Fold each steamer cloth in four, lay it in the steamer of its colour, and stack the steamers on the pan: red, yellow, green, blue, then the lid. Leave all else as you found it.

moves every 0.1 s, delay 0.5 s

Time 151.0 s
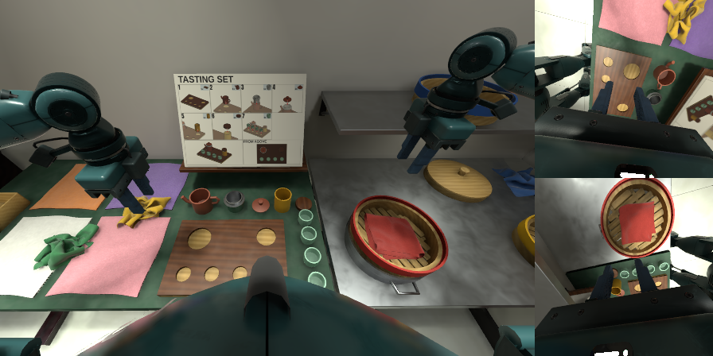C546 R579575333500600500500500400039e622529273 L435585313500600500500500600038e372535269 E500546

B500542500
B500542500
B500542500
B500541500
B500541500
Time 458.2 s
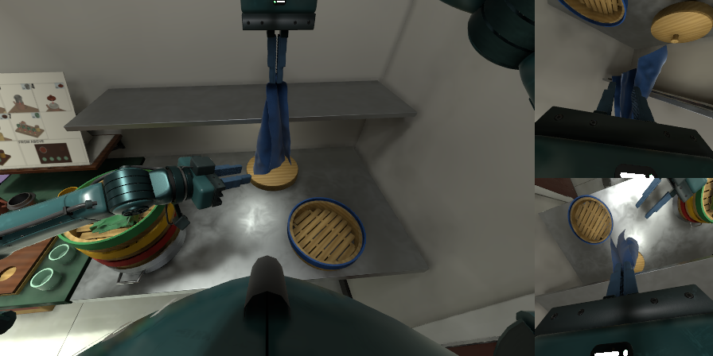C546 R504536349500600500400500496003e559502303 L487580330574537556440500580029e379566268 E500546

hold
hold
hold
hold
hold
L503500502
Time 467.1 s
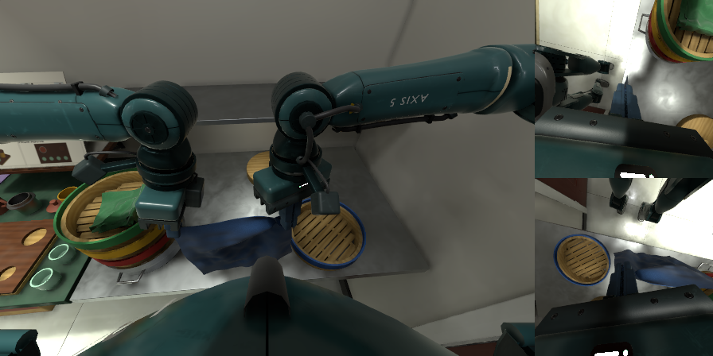C546 R510580297501599490414496450003e584519305 L459580293477597488492511599002e396527295 E500546

hold
hold
hold
hold
hold
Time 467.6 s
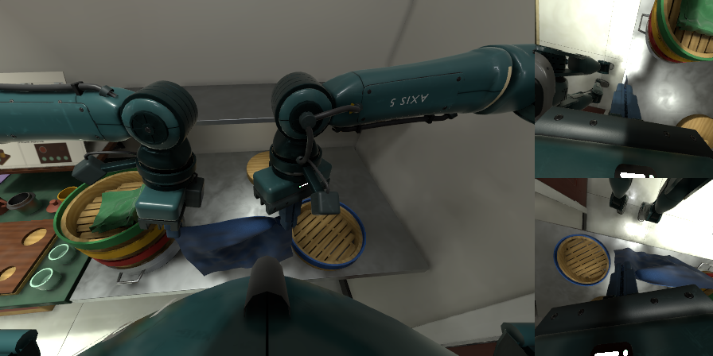C546 R510580297501599490414496450003e584519305 L459580293477597488492511599002e396527295 E500546

hold
R500502497499500500500 L500502496499501501500
R499504492498499500500 L499505492498501501500
R498507487497499500500 L498508488497501502500
R498509483496499500500 L497509485497501503500
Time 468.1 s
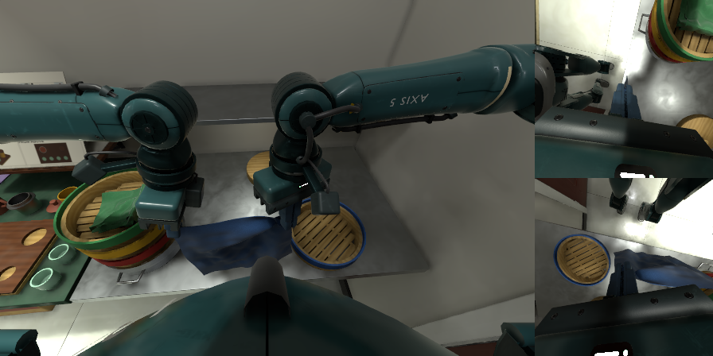C546 R510580297501599490414496450003e584519305 L459580293477597488492511599002e396527295 E500546

R498510481496498500500 L497510484496501503500
R498510481496498501500 L497510483496501503500
R498510481495499501500 L497510483496500503500
R498510481495499500500 L497510484496500503500
R499508485496499500500 L497508487497501502500
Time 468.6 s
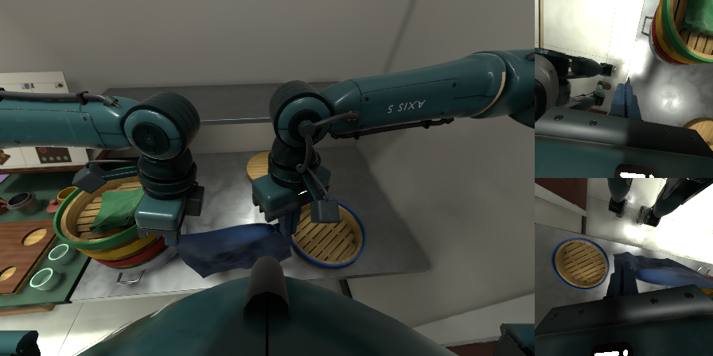C546 R509582293501599487414494450003e584520305 L458582289475596485493513599002e397528296 E500546

R499505490498499500500 L498505490498501502500
R500503494 L499503495
L500501498
L500500500499500500500
hold
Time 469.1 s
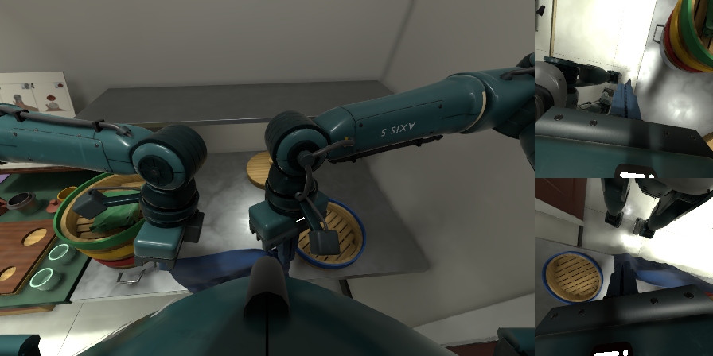C546 R508587283501598479415490448003e582524307 L456588281469593479493519598002e398531298 E500546

hold
hold
hold
hold
hold
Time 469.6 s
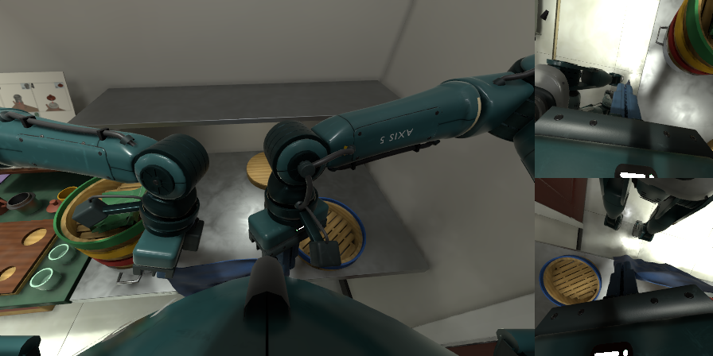C546 R508589281502597478415489448003e581525307 L456589279468592478493520598002e399532298 E500546

hold
hold
hold
hold
hold
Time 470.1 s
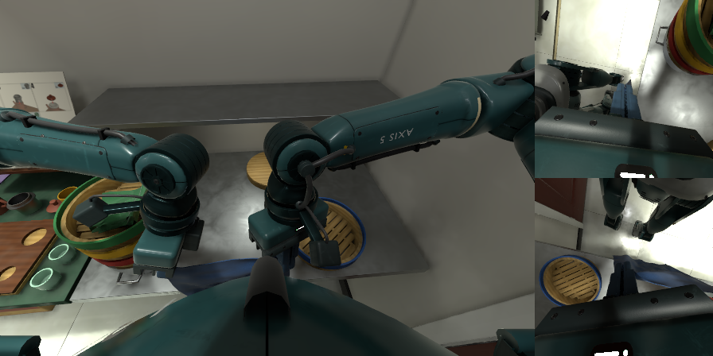C546 R508589281501597478415489448003e581525307 L456589279468592478493521598002e399532298 E500546

hold
hold
hold
hold
hold
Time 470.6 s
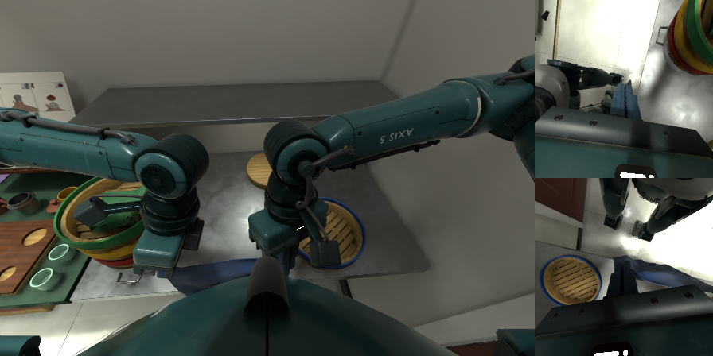C546 R508589281501597478415489448003e581525307 L456589279468592478493521598002e399532298 E500546

hold
hold
hold
R499508498 L499508498
R499517496499500500500e496505502 L499518496
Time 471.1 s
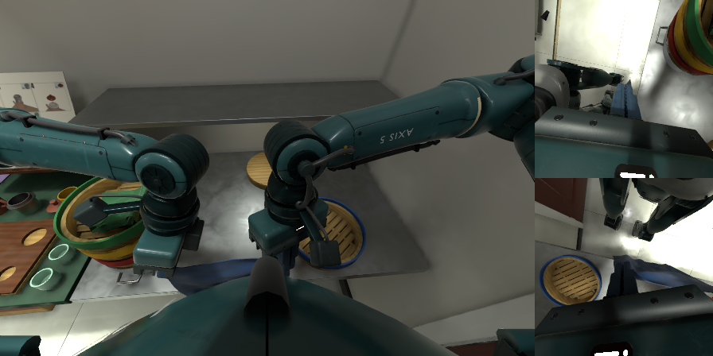C546 R508589281501597478415489448003e581525307 L456589279468592478493521598002e399532298 E500546

R499527494e493512503 L498528495499500501500
R499532495499500500500 L498532496499501502500
R499530496 L498530497499501502500
R499524498 L498524499499501502500
R499516503502499500500 L499515503501500501500e504503502
R499509510504499500500 L499508509504500501500e502499501
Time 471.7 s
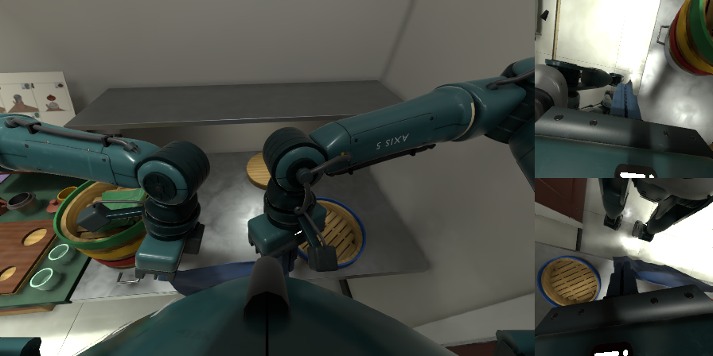C546 R508592281502597477415489448003e580527308 L456592278468592478493521598002e399534298 E500546

R499504520506500500500 L499504519506500501500e499498500
R498503529507500501500 L498503526506500500500e499495499
R498503536507500501500 L497503533506500500500e498495498
R498501540507500500500 L497501537506500500500
R498502541507500500500 L497502537507500501500
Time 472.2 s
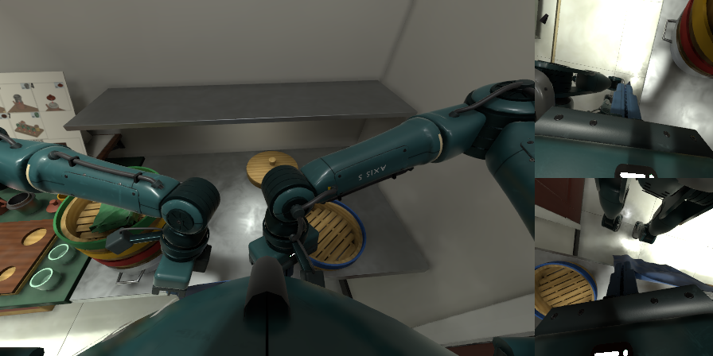C546 R507605279502597477415489448003e578534309 L455605277464591477493522597002e401541300 E500546

R497505538507500500500 L498504535507500501500
R498505535505500501500 L498504533505501500500
R498505532504500501500 L498505531503501500500
R498507530503500500500 L498507530503500500500
R498508530503500500500 L498508530
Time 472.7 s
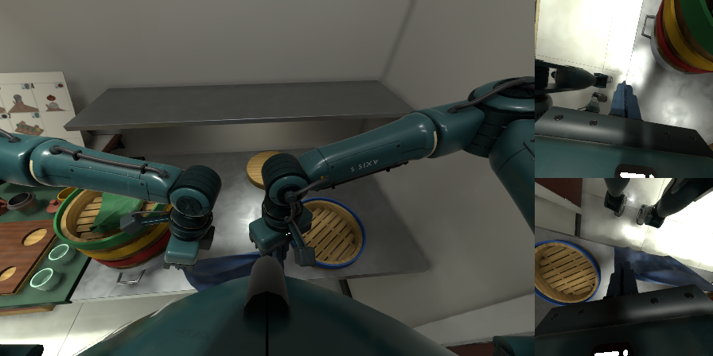C546 R506607295501599488415495447003e578533309 L454607291464592487493511599002e400540299 E500546

R498510529502500500500 L498509530503500500500
R498510529502500500500 L498510530
R498511529 L498511529e506500504
R498512528e492505502 L497512528501500500500
R499513527501500500500 L498512527
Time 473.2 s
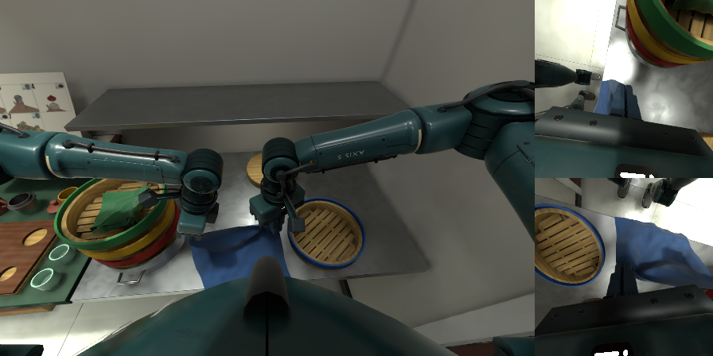C546 R505610312500600497415498447003e577534309 L453610308463593494493503600002e401540300 E500546

R498513527 L498513527
R499515526 L498515527
R498516526 L498516527
R499516527 L499516526
R498516526 L498515525
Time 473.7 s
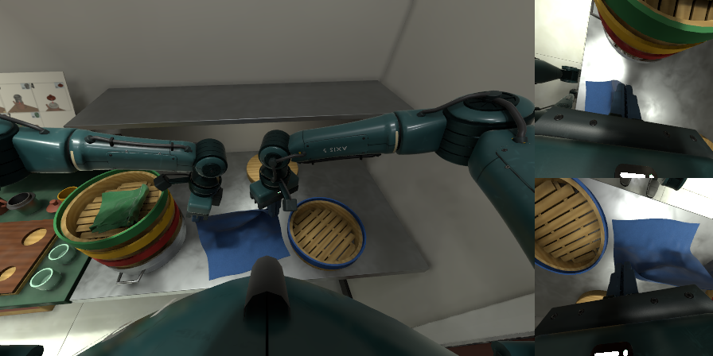C546 R504615327500600499415499447003e574538310 L452615323463593496492501600002e405541302 E500546

R499516525 L498516525
R499517524 L498517525
R498518524 L499518525
R498517524 L499517524
R499515519 L498514520
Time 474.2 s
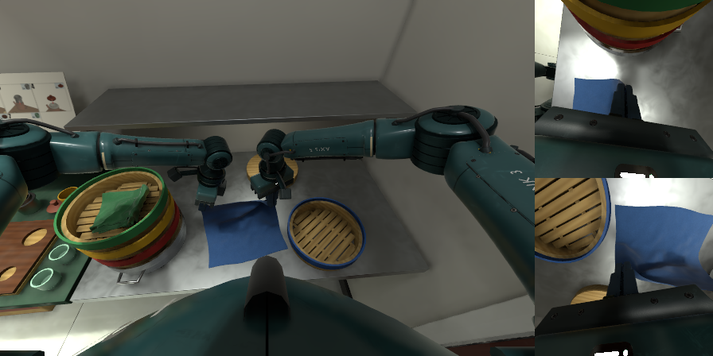C546 R503623341500600499415500447003e567544311 L451623337463593496492501600002e410545304 E500546

R500511514 L499511514
R500505507 L500506507
hold
R500500500
hold
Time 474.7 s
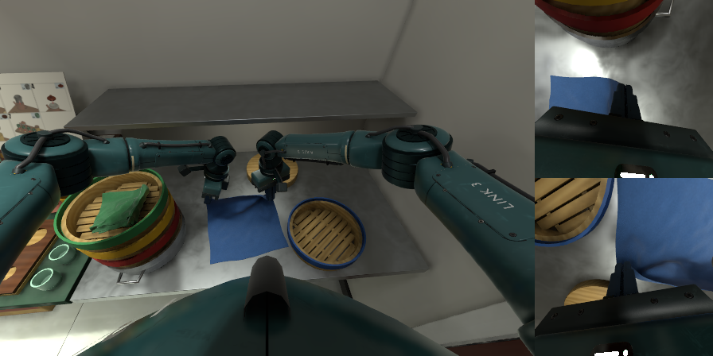C546 R502632354500600499415500447003e558551311 L450632350463593496492501600002e418551307 E500546

hold
R501497499 L500495496501500500500
R501493496501499499500 L500491491503500500500
R501490493502499499500 L501487486504500500500
R500489491502499500500 L501486482504500501500e485486497
R501490490502499500500 L501487481505500501500
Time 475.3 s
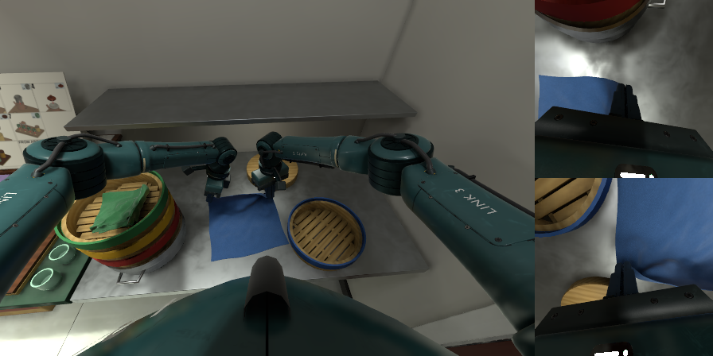C546 R502635358500600500415500447003e554554310 L450635354463593497492500600002e421554307 E500546

R501493489502498499500 L502490480505500500500
R502495489502499499500 L502492481505500500500
R501497488502499500500 L501494482505500500500
R502498488503499500500 L501498482505500500500
R502500487503499499500 L502501482505500501500
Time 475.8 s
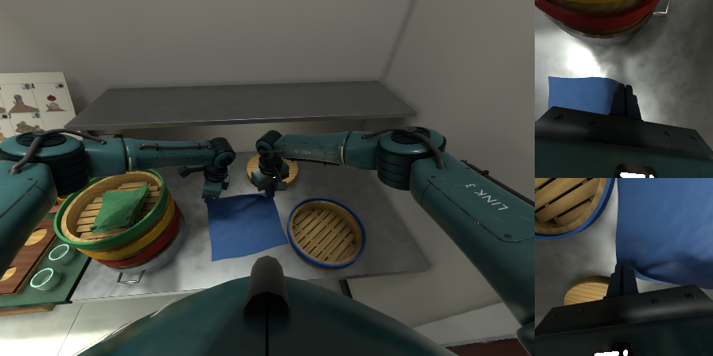C546 R502631355500600502416501446003e558551311 L450630349463593502493495600002e416549306 E500546

R503504486503499499500 L503505482505500501500
R503508485503499500500 L503509483506500500500
R504511485503499500500 L503514484507500500500
R504513485503499499500 L504516484507500500500
R504514484503498499500 L504517484506500500500
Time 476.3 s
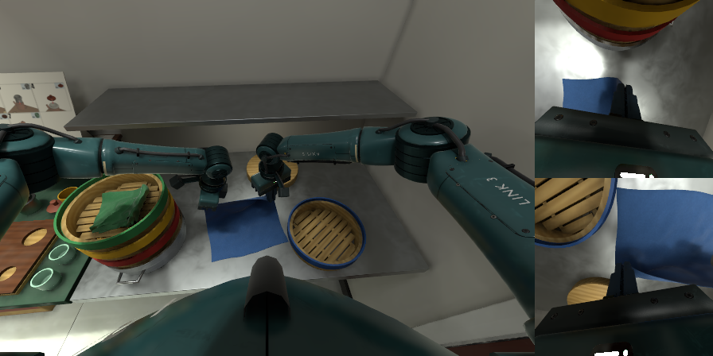C546 R503629349501600506417504445003e564547311 L451626339463592511493486599002e409546303 E500546

R504513485503498499500 L504516484506500500500
R504513485503499500500 L504515484507500500500
R504512486503499500500 L504514485507500500500e505510500
R504513486503499499500 L503515485507500500500e505510500
R503513487503499499500 L503515486507500500500
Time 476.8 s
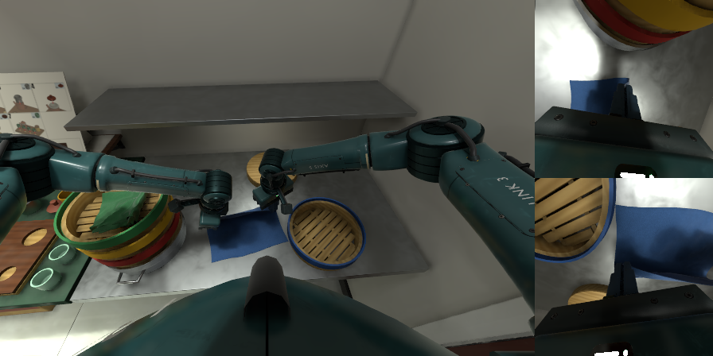C546 R504633342501599512418508444003e568547311 L453632330463590521493475597002e407550302 E500546

R502512489503499499500 L502513488505500500500
R502508492502499500500 L502509492504500500500
L501504496
R501501499
hold
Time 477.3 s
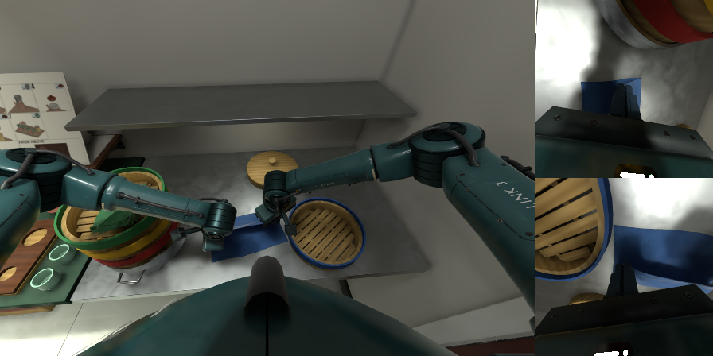C546 R506640334502598518419512442003e570549310 L455639322463587532493463593002e409556302 E500546

hold
hold
R500501499 L500502498
R500503498 L500504496
R500506497501500499500e496499501 L501506494
R501507496e498502500 L501506492
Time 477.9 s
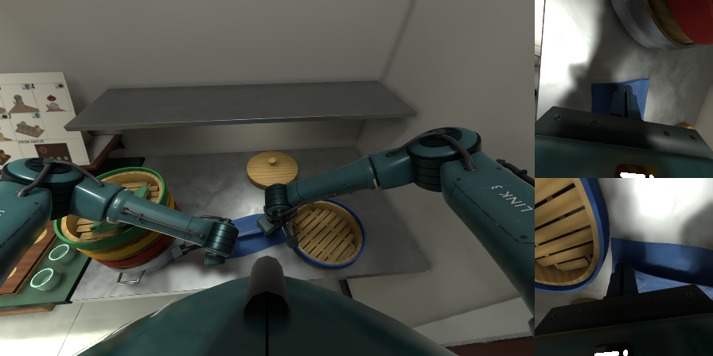C546 R507644331502598520420514442003e570551310 L456643319463585537493458590002e411560301 E500546

R500507496e498502500 L502507491
R501507495 L502507491
R501508495 L502508491
R501507495 L501507492
R501506497 L501505494500500501500
R500504498 L501504495
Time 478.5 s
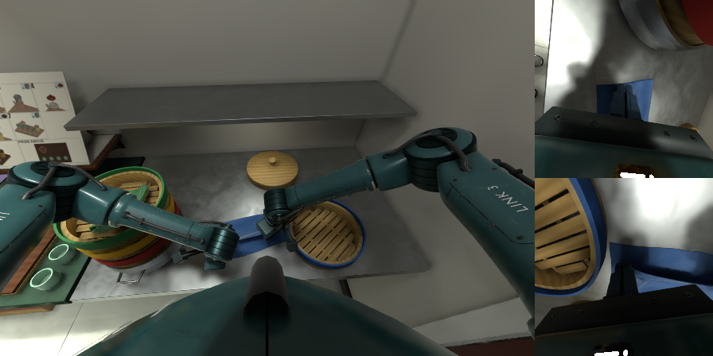C546 R507646329502598521420515442003e569552310 L456645316463585537493458590002e411561301 E500546

R500502499
hold
hold
R501500498 L500499498
R501499495 L501499496500500499500
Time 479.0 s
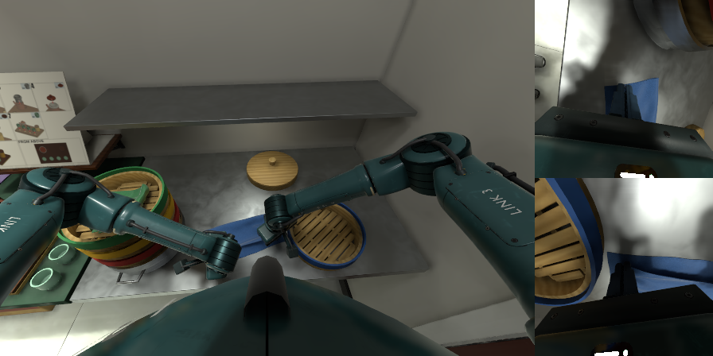C546 R508649327502598521420515442003e569553310 L457649312463585537493458590002e413564301 E500546

R501498494500500501500 L501498495
R501498495 L501498496
R500499497 L501499498
hold
hold
R500500500
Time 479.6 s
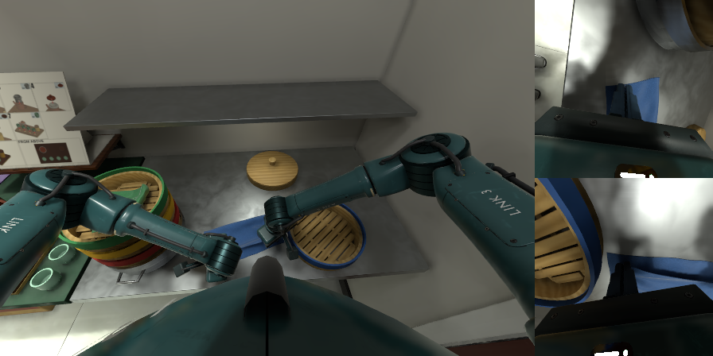C546 R508649326502598521420515442003e569554309 L457649311463585537493458591002e413565301 E500546

R500500500500500500510 L500500500500500500510
R500499500500500500506 L500499499500500500507
R500499500500500500511 L500499499500500500513
R500499500 L500499499
R500499500500500500511 L500499499500500500509
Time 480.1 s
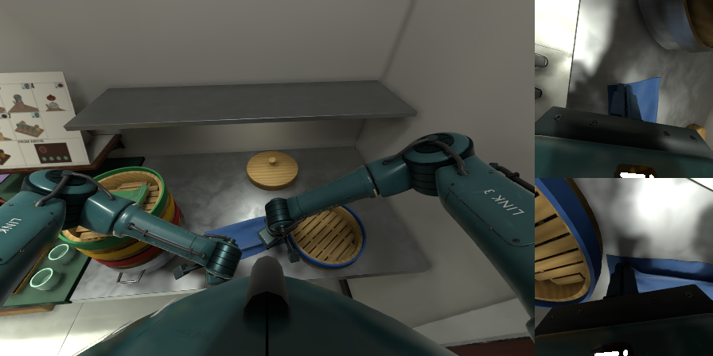C546 R508649324502598521420514442003e570553309 L458648310463586536493458591002e413565301 E500546

hold
R500499500 L501499499
R500499500
hold
hold
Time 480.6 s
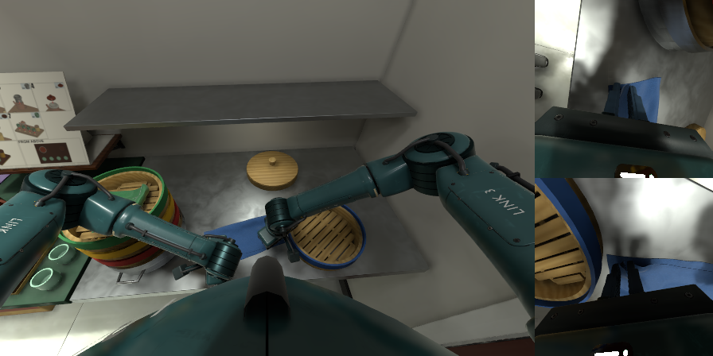C546 R508648324502598521420514442018e570553309 L458648309463586536493458591019e413565301 E500546

hold
R500495499 L500498497
R500489499 L501495494500500500503
R500482499500501499500 L502491492
R500480498500501499504 L503489492500499500505
R500481499499505501500 L503488494500496497500e498494501
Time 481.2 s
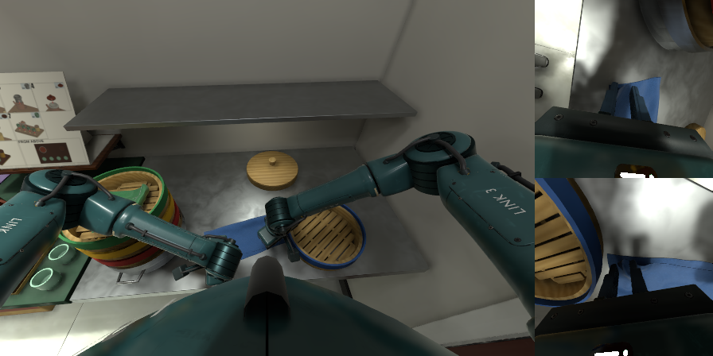C546 R508648324502598521420514442021e570553309 L458648309463586536493458591022e413565301 E500546

R500485499498509502504 L504489498500494494503
R500486501498512502500 L503489500501492492500
R500488501498514503500 L503490500501492492503
R500489502497515503500 L504490499501492492500
R500490503497514503505 L504491500500492492503
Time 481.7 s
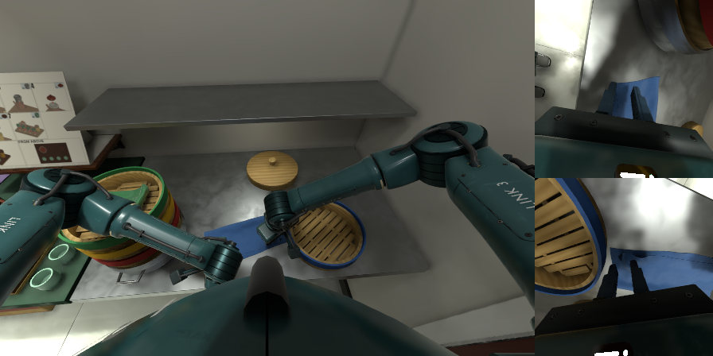C546 R508641324502598521419514443025e571549310 L459644306463586536492458591027e413565301 E500546

R500491505498514503500 L503491500500492492500
R501492505498515503503 L503490501501492492503
R501494506497515503500 L504491500501492492500
R501496507497514503500 L504492501500492493500
R501498506498511502500 L502494501500494494500
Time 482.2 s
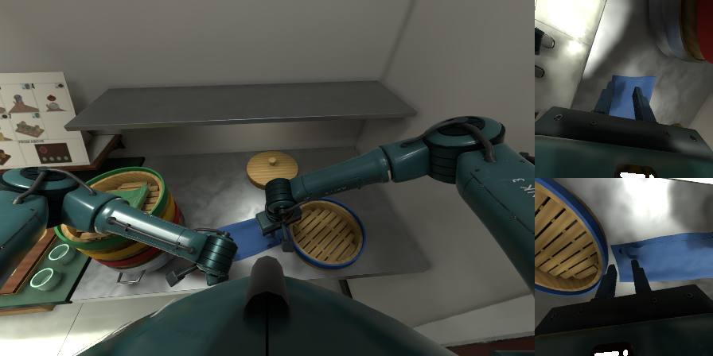C546 R508634324502599516407508463031e574547310 L461639305471590533474460588036e408562299 E500546

R500499505499508502500 L502495501501495495500
R500500502499504501500
R500500501
R500500500500500500500 L500500500
hold
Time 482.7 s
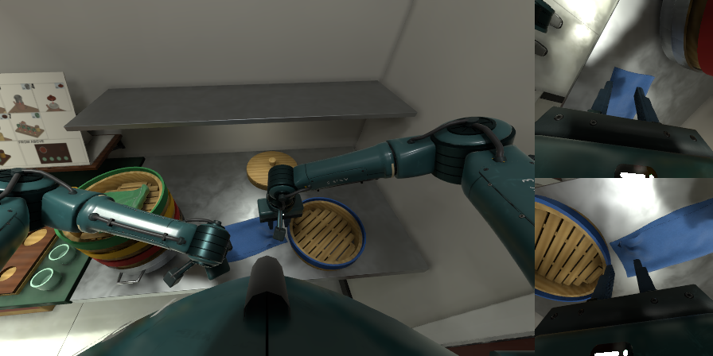C546 R508631327501599512401502485035e576546309 L462635305478593530458463583039e403561297 E500546

hold
hold
R500499502500503500500 L500500499500499499500
R500499504499507500503 L501499499500497498503
R499498506499512501500 L501499499500494497500
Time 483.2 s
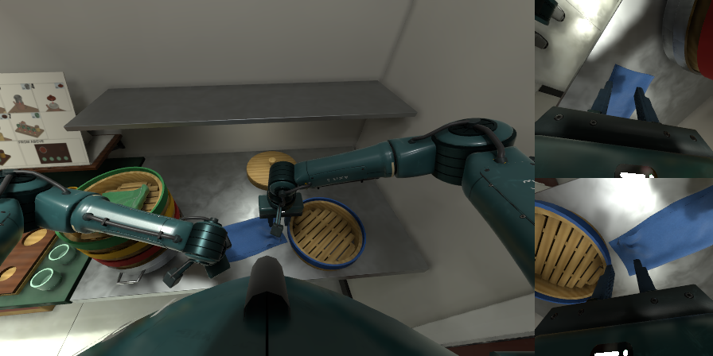C546 R508631328500599510400501493035e577547309 L463633306481594530452465580039e401561296 E500546

R499498507499515501500 L501499498500493497500
R499498508498516501500 L501499498500492497500
R499498508498517501500 L502498498500492496500
R499498508498517501500 L502499498500492496500
R499498507499517501503 L502499498500492496503
R499498507499516501500 L502499499501492496500
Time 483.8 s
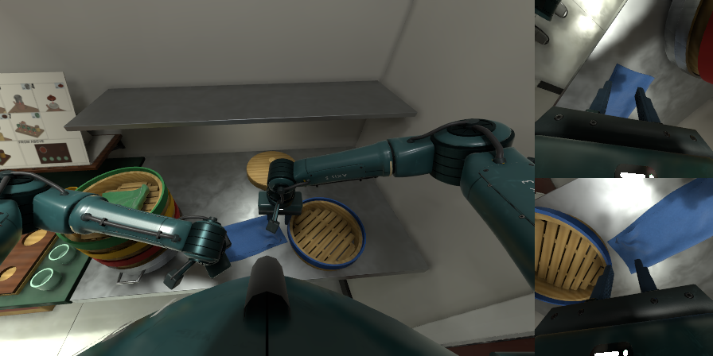C546 R508630330500600509400500505038e576547309 L463633305482594529447466578042e401561295 E500546

R499498507498516501500 L503499499501492496500
R498498506498516501500 L503499499500492496500
R498499506499516501500 L503499499500493496500e500499500
R498499506499516501500 L503500499500493496500
R498499506498517501503 L503500500501492496503
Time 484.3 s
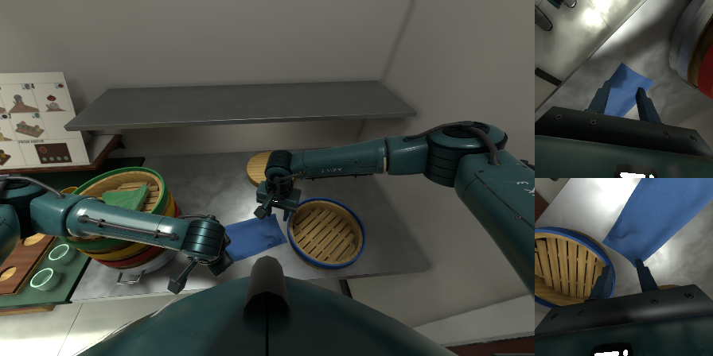C546 R507629334501600506406499535041e575548309 L464632304484595527434470569045e400563294 E500546

R498499506498517500500 L503500500501492497500
R498500505498517500500 L503500500500492497500
R498500505499516501500 L503500500500492496500
R498500505499516501500 L503500500500492496500
R497500505499516500500 L503500500500492496500
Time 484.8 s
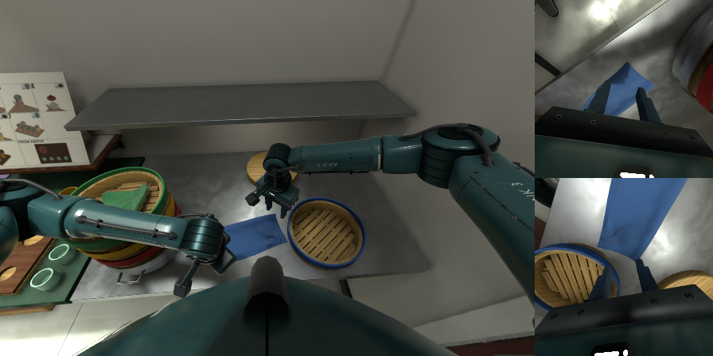C546 R507628337501600503419499558041e573549309 L466632304487596525424474560045e399563293 E500546

R496500504499517499500 L503500501500492497500
R496500504499517499503 L503501501500492497503
R496500504499517499500 L504501501500492497500
R496501505499516500500 L505501501500492496500
R495501505500516500500 L505501501500492496500
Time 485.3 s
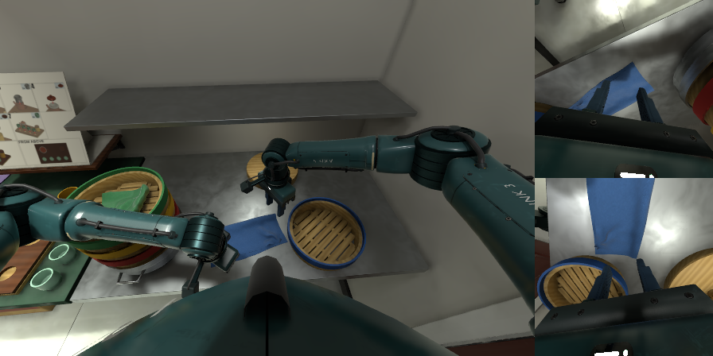C546 R505628340500600500442500581044e571551310 L467632304490597524414480547048e399565292 E500546

R495501504500516499500 L504501501499492497500
R494500504499517499500 L504501502499492497500
R494500504499517499503 L505501502500492497500
R493501503499516500500 L506501502500492497503
R493501502499516500500 L505501502500492496500
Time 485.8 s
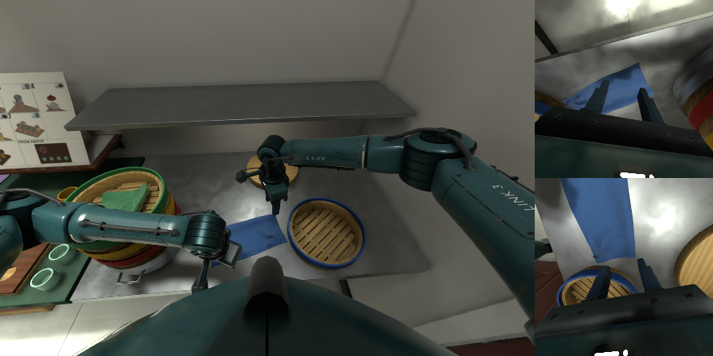C546 R503628342501600498466503594047e567552310 L469632304492597523408484535051e399567291 E500546

R493501502499517500500 L505501503500492496500
R493501502499517499500 L505502503500492497500
R493501502499516499500 L506502503500492497500
R493501501500516499503 L506502502500492497500
R492501500500516499500 L506501502500492497503
